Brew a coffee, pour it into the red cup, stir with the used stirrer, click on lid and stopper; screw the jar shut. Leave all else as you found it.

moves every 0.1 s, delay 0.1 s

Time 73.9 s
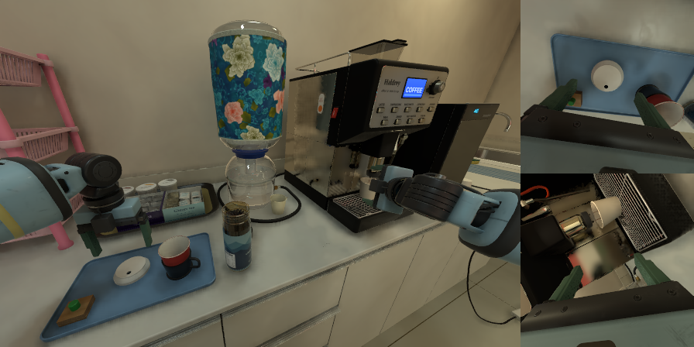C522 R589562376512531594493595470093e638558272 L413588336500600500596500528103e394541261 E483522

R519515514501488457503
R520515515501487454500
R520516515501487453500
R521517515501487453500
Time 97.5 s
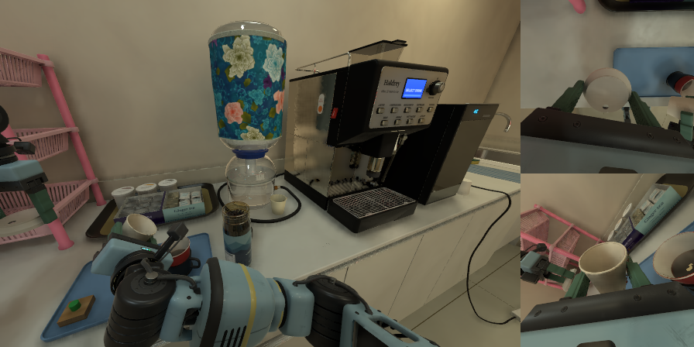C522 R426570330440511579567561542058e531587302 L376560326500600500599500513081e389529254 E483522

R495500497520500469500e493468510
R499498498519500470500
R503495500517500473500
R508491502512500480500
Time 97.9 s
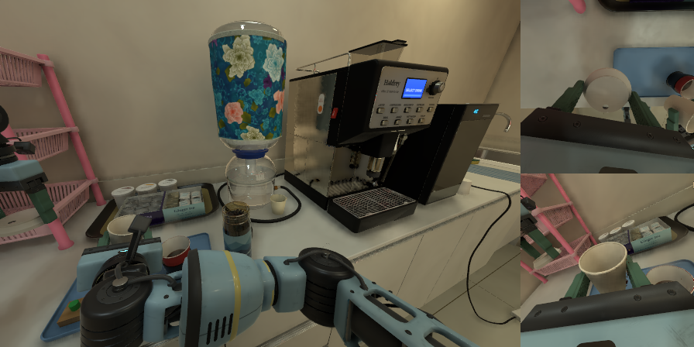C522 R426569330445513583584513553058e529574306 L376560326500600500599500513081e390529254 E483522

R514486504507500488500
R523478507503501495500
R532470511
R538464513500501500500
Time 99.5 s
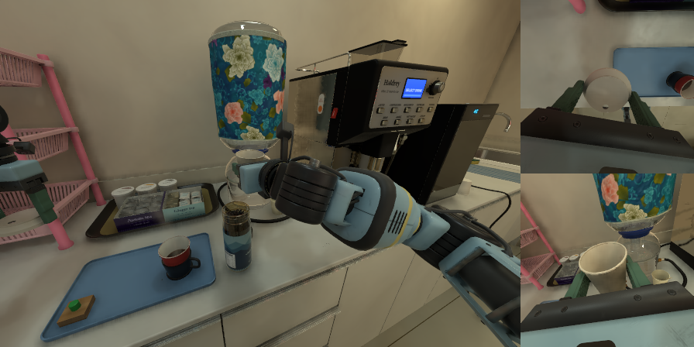C522 R498539356459513590591500541058e591561312 L376560326500600500599500513081e389529254 E483522

R551518521500507500500
R550521521500506500500
R550522520500506500500
R550522520500506500500
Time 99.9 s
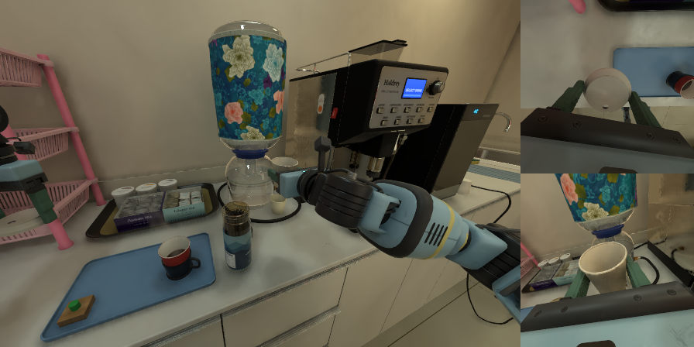C522 R520547365468513594595500532058e610565302 L376560326500600500599500513081e389529254 E483522

R550521520500506500500e535500473
R551521520500507500500e532498473
R551521519500507500500e529498473
R551521519500506500500
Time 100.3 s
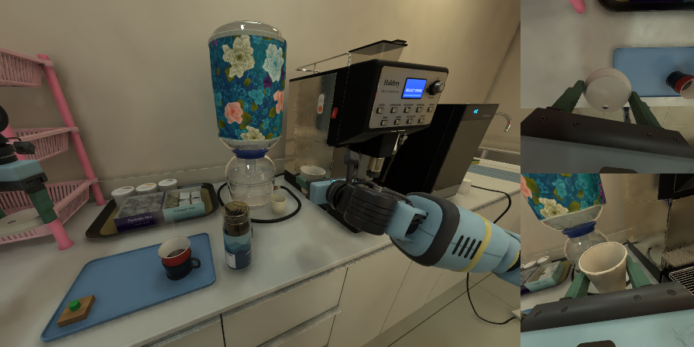C522 R540555372476513596597500524058e621565294 L376560326500600500599500513081e389529254 E483522

R553520519500506500500
R554520518499506500500
R554519517500506500500
R555518516500505500500
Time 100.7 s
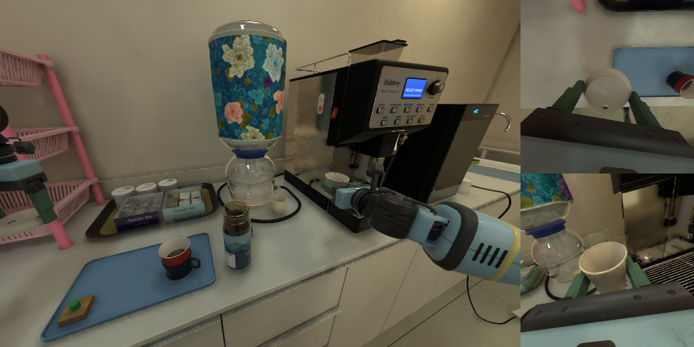C522 R566565381486513598599500514058e633562279 L376560326500600500599500513081e389529254 E483522

R555517516500505500500
R556515515500506500500
R557515515500506500500
R557514516500507500500
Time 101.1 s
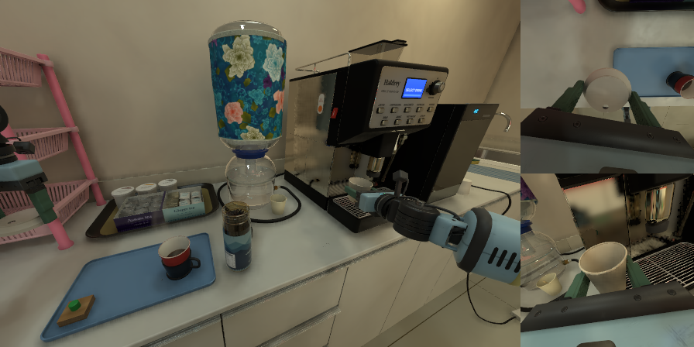C522 R587571387493513599600500507058e637560273 L376560326500600500599500513081e389529254 E483522

R554514518500507500500
R545513523499505500500
R534511528499504500500
R520509534500502500500
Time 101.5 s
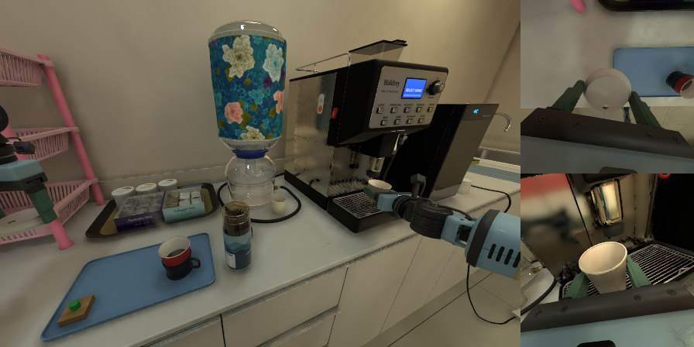C522 R610577398501514599600500499058e638561273 L376560326500600500599500513081e389529254 E483522

R509507537e482513528
R502506535
R498505530
R498509519
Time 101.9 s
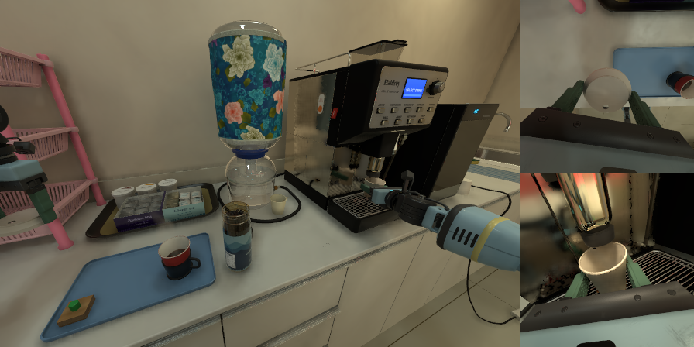C522 R612580412502514599600500498058e630566283 L376560326500600500599500513081e389529254 E483522

R499510509
R500507502
hold
hold
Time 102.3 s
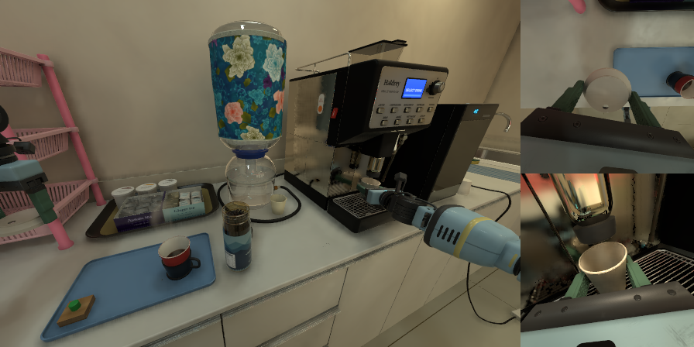C522 R612582415502513599600500498058e628568286 L376560326500600500599500513081e389529254 E483522

hold
R499501500500500500532
hold
hold
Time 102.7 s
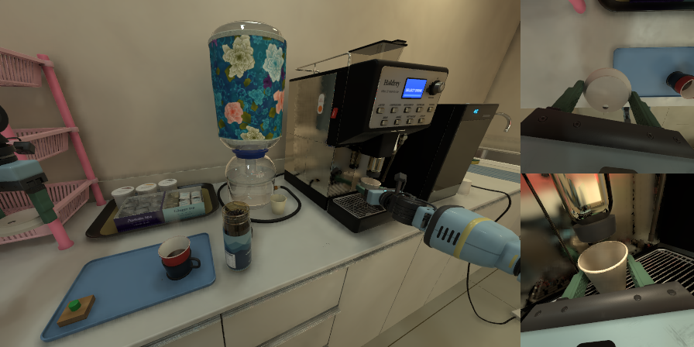C522 R612583414502513599600500498072e628568285 L376560326500600500599500513081e389529254 E483522

hold
hold
hold
R500499493
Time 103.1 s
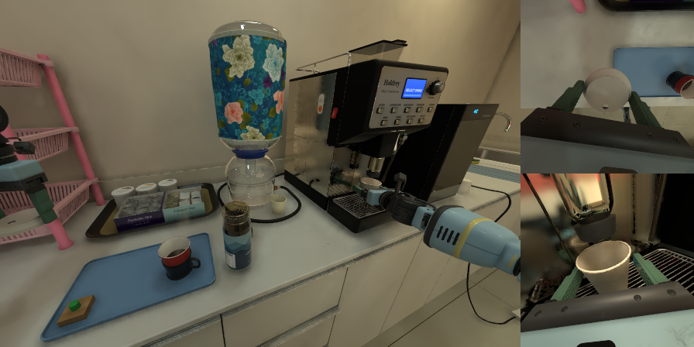C522 R612583414502513599600500498090e628568285 L376560326500600500599500513081e389529254 E483522

R500497480
R498495467
R492494460
R485495464498499501488
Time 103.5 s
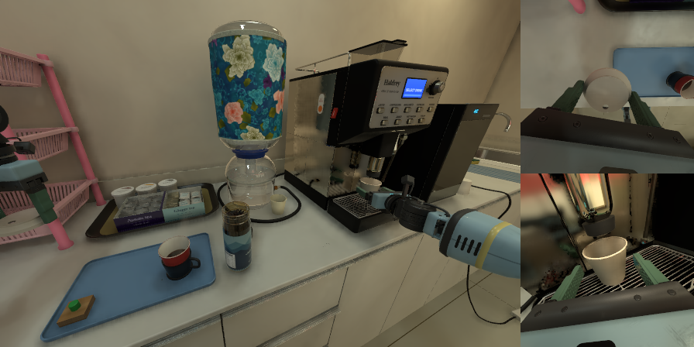C522 R610581402502513599600500498090e635564276 L376560326500600500599500513081e389529254 E483522

R478496475494498503500
R467498486490497505473
R454499492487497506500
R443500495486496506477
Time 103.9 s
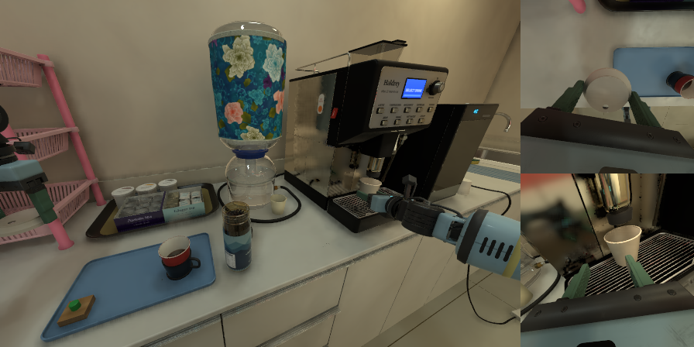C522 R600580395498523597600505501057e637561273 L376560326500600500599500513081e389529254 E483522

R439499496487496506500
R438499496488496506488
R438499495488495507500e477504529
R438498495487494508500
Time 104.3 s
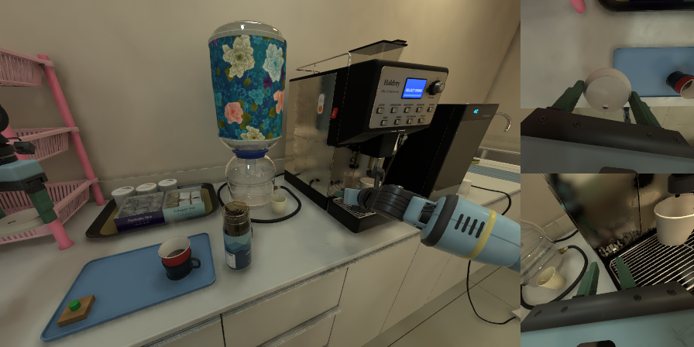C522 R570580392488543589598517505031e628564286 L376560326500600500599500513081e389529254 E483522

R438498495487493509500
R438499495487492510500
R440498494487492509500
R449497494489493508500
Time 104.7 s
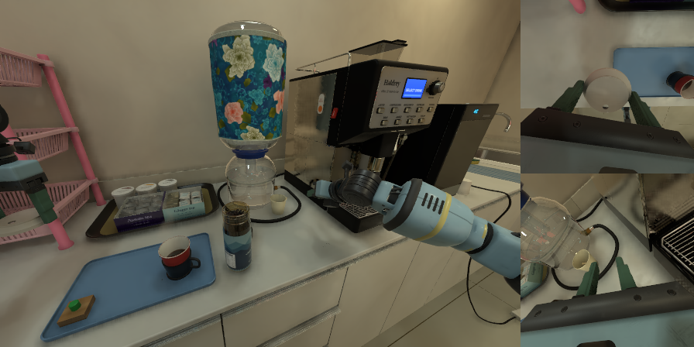C522 R543579390471557577594532512031e615566298 L376560326500600500599500513081e389529254 E483522

R461498496493495506500
R476499498496497503500
hold
R499500499
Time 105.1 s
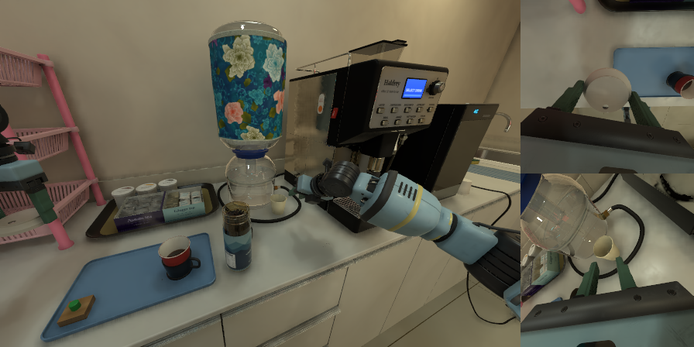C522 R532578389464561571592538514031e609566303 L376560326500600500599500513081e389529254 E483522

R501500500
R500500500500500501500
hold
hold
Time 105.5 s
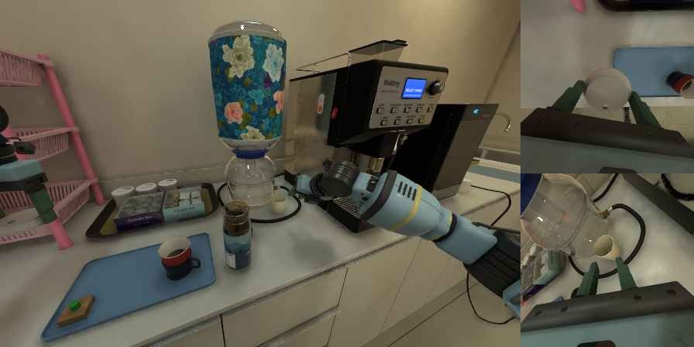C522 R532578389464560571591538514031e609566303 L376560326500600500599500513081e389529254 E483522

R496508508
R492515515
R489520519500499500500
R489519519
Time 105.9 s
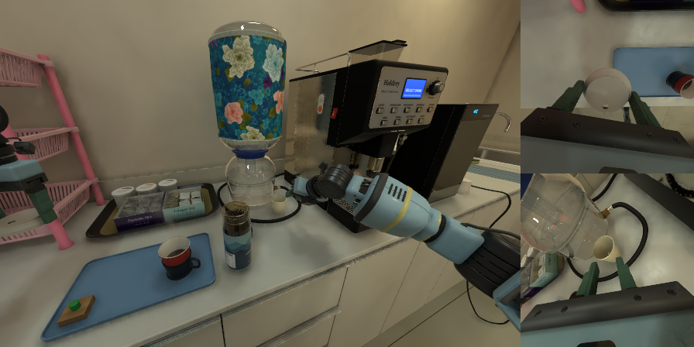C522 R529582393464560571591538514031e606567304 L376560326500600500599500513081e389529254 E483522

R490517517
R492513514500500500494
R494510511
R495508509
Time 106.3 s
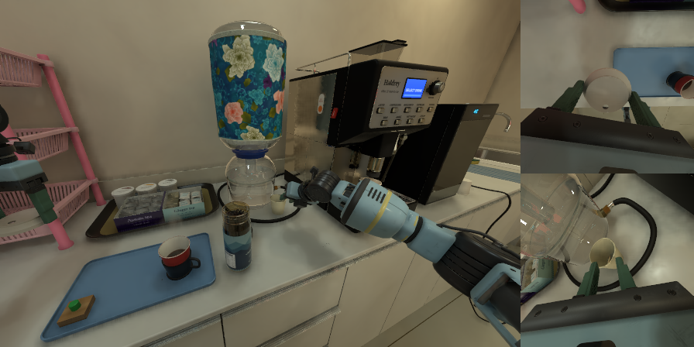C522 R525590400463561570591539514025e598571308 L376560326500600500599500513081e389529254 E483522

R497505506
hold
hold
R500500499500500500474
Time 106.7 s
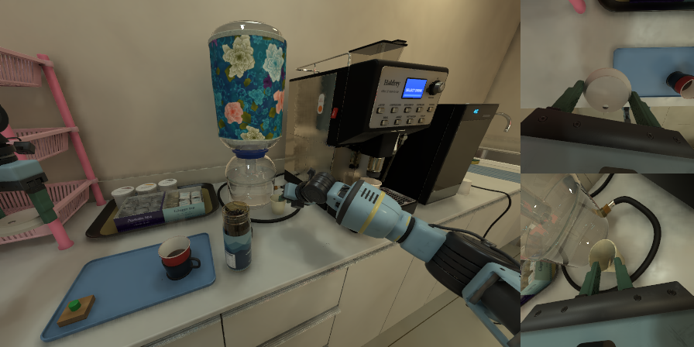C522 R524591402463561571591538514025e596571308 L376560326500600500599500513081e389529254 E483522

hold
hold
hold
hold
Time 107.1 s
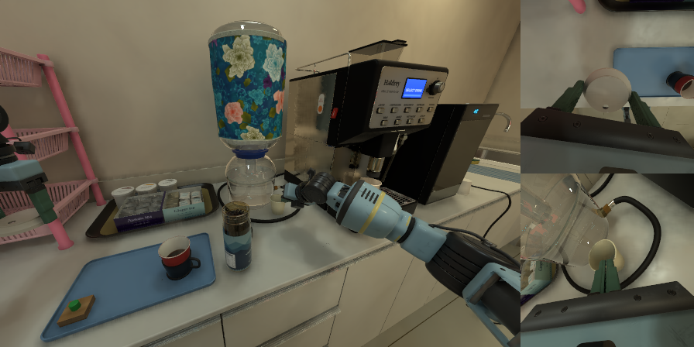C522 R524591402463561571591538514000e597571308 L376560326500600500599500513081e389529254 E483522

hold
hold
hold
R503489498
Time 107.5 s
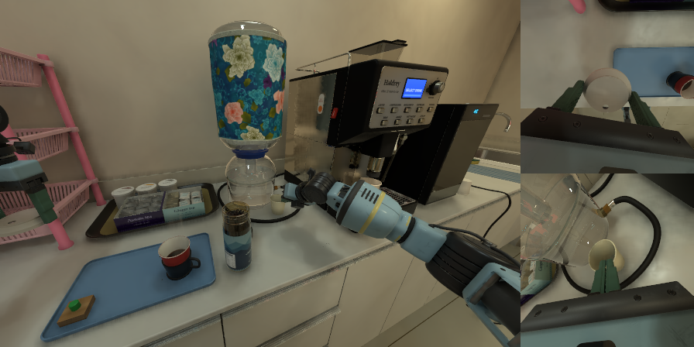C522 R524591402463561571591539514000e596571308 L376560326500600500599500513081e389529254 E483522

R505478495500499499500
R506470494500497498500e506482501
R505468495498495496500
R502464495496491492500
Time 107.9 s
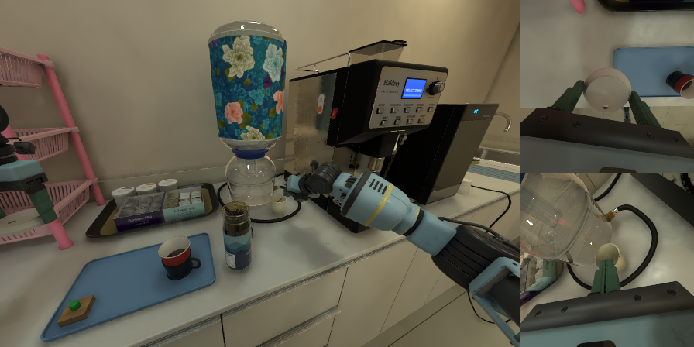C522 R526580400462562569592536518000e599565309 L376560326500600500599500513081e389529254 E483522

R495463493494488489500
R479468487495488490500
R463475481496490492500
R454481477497492493500
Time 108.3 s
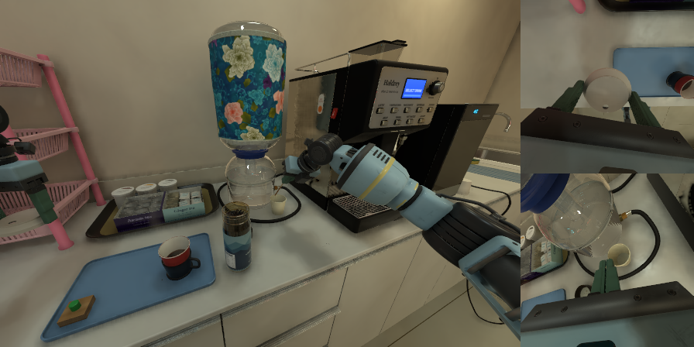C522 R518566394461572557592525531000e590555313 L376560326500600500599500513081e389529254 E483522

R452482476497492494500
R452484475496492494500
R452484474496492494500
R452487472497493494500e464481503
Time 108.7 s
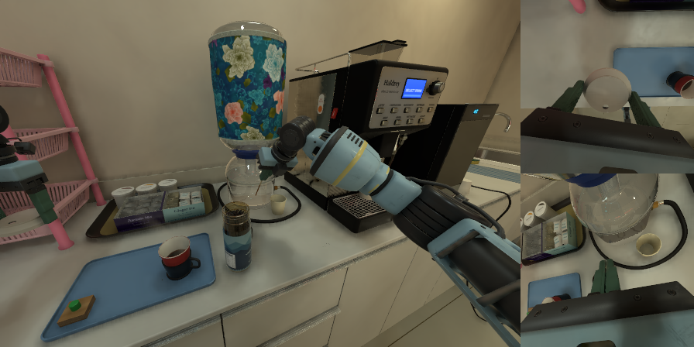C522 R497559383462579548589518541000e574548316 L376560326500600500599500513081e389529254 E483522

R452489470497493494500
R454491468497493494500
R455494466497492494500
R456497464496490492500
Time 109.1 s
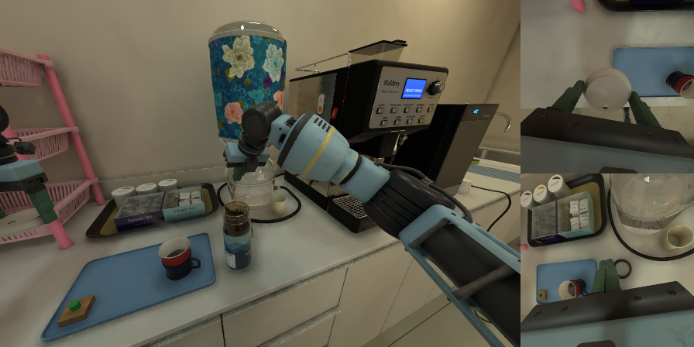C522 R477555370464584541586512550000e559541316 L376560326500600500599500513081e389529254 E483522

R457500462495488491500
R458501460495488490500
R460503460495488490500
R462504460496488490500
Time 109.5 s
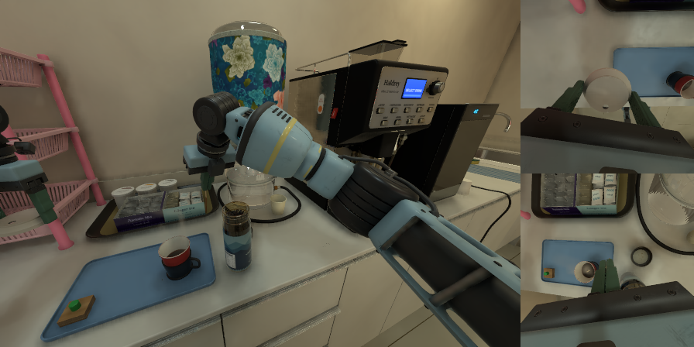C522 R459555353471591528577504564000e540537311 L376560326500600500599500513081e389529254 E483522

R466505462496489491500e462490483
R473505470496492493500e470492484
R482503479497494496500
R491502489
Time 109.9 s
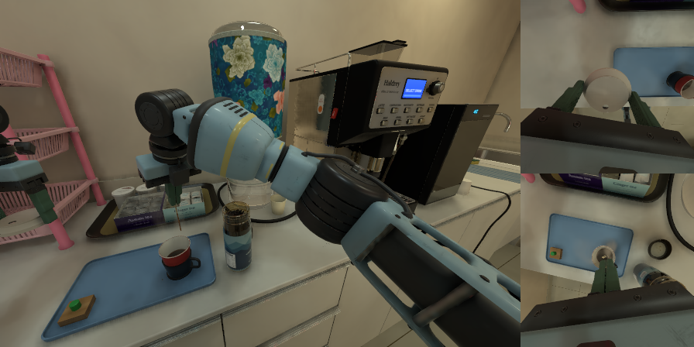C522 R447557340478595520568500574000e526534305 L376560327500600500599500513081e389529254 E483522

hold
R500500501500500500500
hold
hold
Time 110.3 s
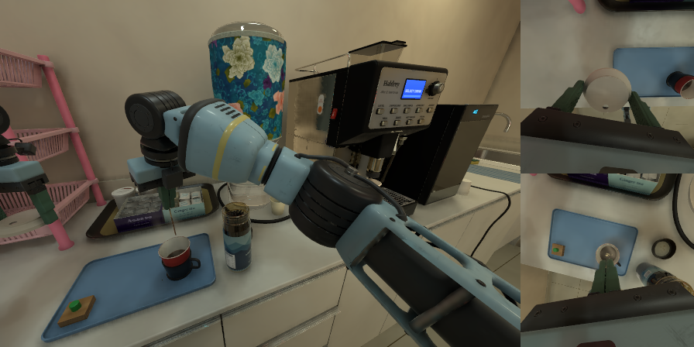C522 R446558339478596519567500574000e525534304 L376560326500600500599500513081e389530254 E483522

R499513499
R498527499
R496537499
R495538499
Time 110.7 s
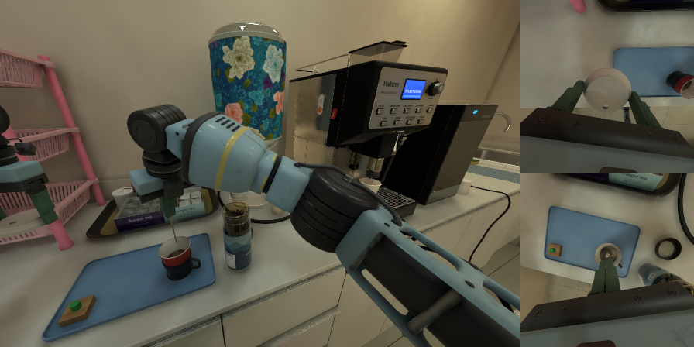C522 R445568338478596520567500574000e526540306 L376560326500600500599500513081e389530254 E483522

R496533501
R496526504
R496520507
R494515507
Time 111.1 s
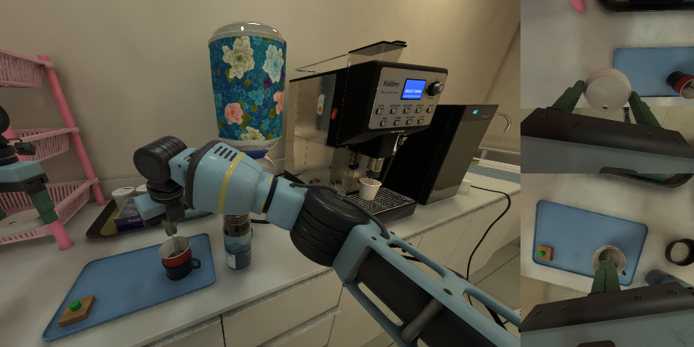C522 R443580340478596519567500574000e526547307 L376560326500600500599500513081e389530254 E483522

R492509501
R491505492
R496501487
R502500485e508499504
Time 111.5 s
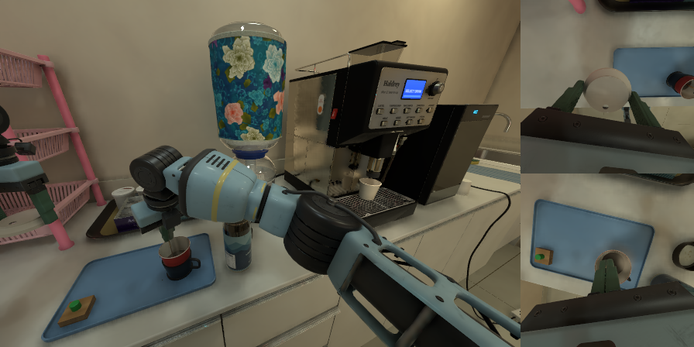C522 R440583339478596519567500574000e524548306 L376560326500600500599500513081e389530254 E483522

R509500488
R515500493
R516500501
R514500508
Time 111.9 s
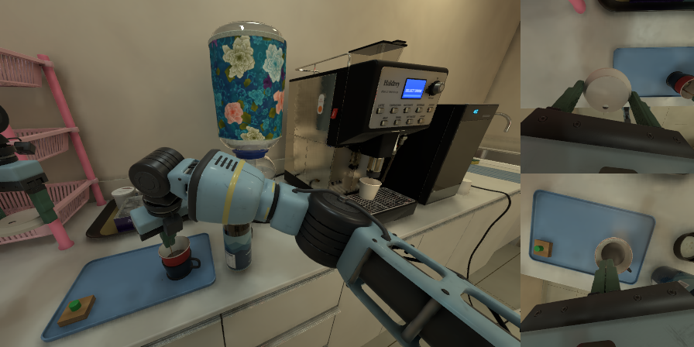C522 R446582335478595520567500574000e531549309 L376560326500600500599500513081e389529254 E483522

R508500513
R501500515
R493500513
R487499510
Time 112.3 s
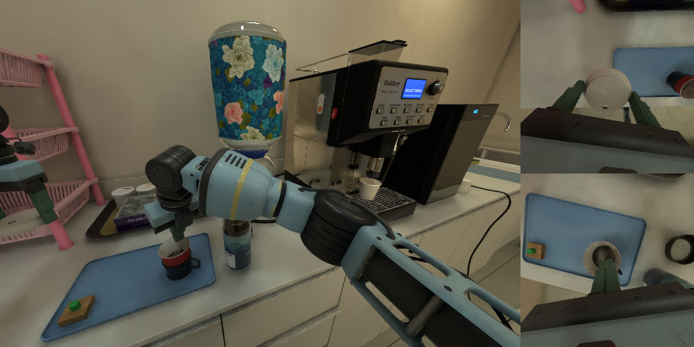C522 R446582340478596519567501574000e530548309 L376560326500600500599500513081e389529254 E483522

R484500503
R485500496
R490500489
R496500485
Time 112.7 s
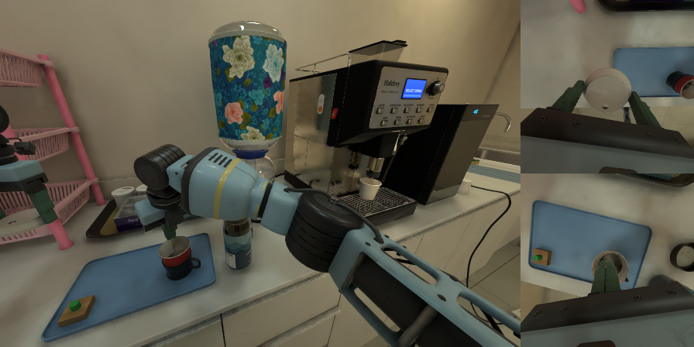C522 R441582339478596519567500574000e524547306 L376560326500600500599500513081e389529254 E483522

R503500485
R510500488
R514500494
R516500501
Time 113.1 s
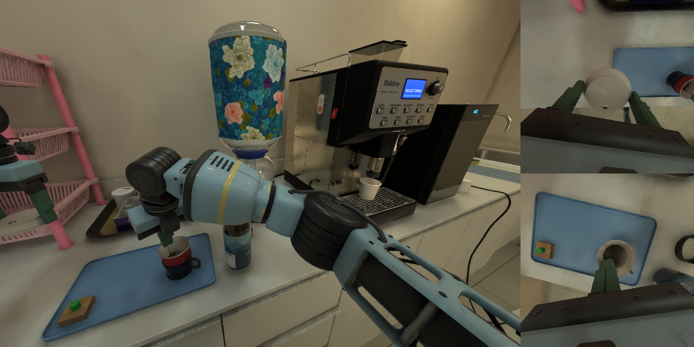C522 R444582334478596520567500574000e529549309 L376560326500600500599500513081e389529254 E483522

R513500509
R508500514
R500501515
R493500514
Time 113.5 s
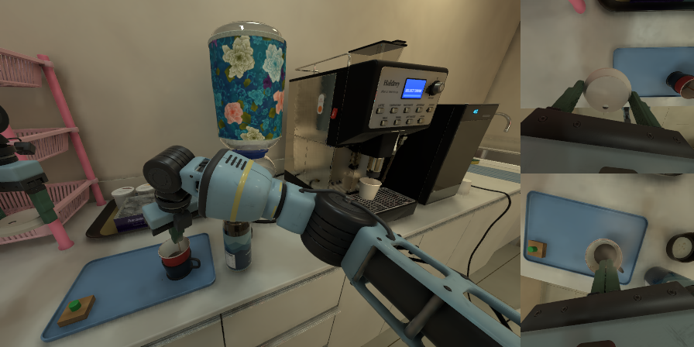C522 R448582338478596519567500574000e532549310 L376560326500600500599500513081e389529254 E483522

R487500509
R484499502
R486500494
R489500489
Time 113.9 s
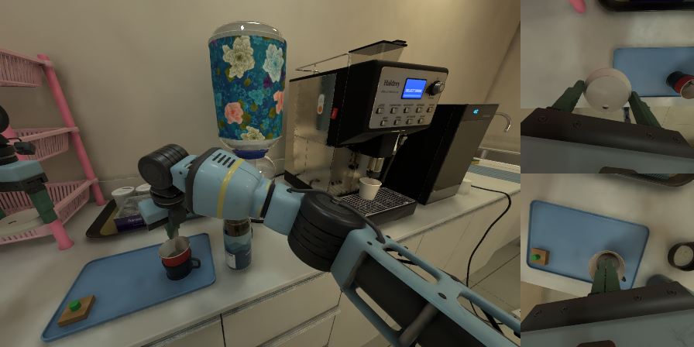C522 R442582340478596519567500574000e524548306 L376560326500600500599500513081e389529254 E483522

R496500485e502499500
R504500484e510500505
R511500489e515501508
R515501495
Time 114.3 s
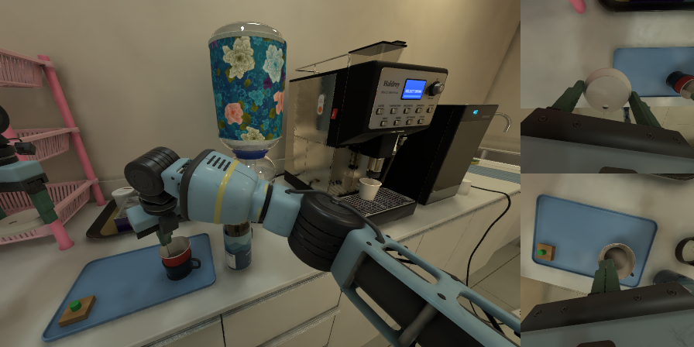C522 R442582335478596520567500574000e527548308 L376560326500600500599500513081e389530254 E483522

R515499503
R513500508
R507500513
R500500516
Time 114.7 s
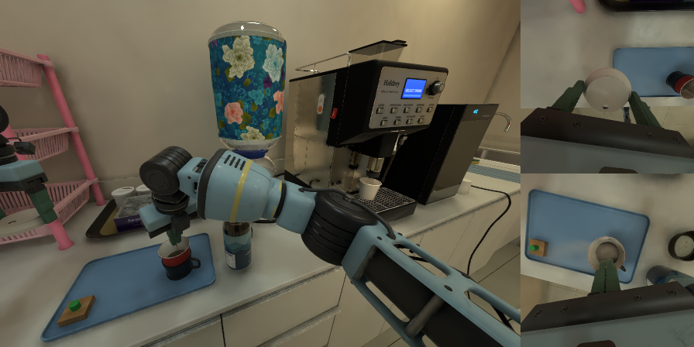C522 R447582337478596520567500574000e532549310 L376560326500600500599500513081e389529254 E483522

R492500513
R487500509
R484500501
R485500494
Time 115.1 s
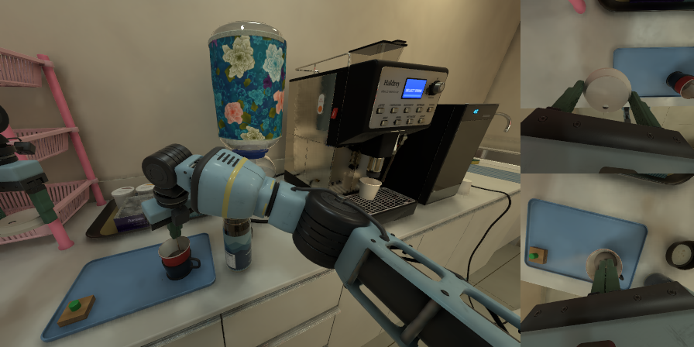C522 R443582341478596519567501574000e526548307 L376560326500600500599500513081e389529254 E483522

R490500488
R497500485
R505500485
R511500489
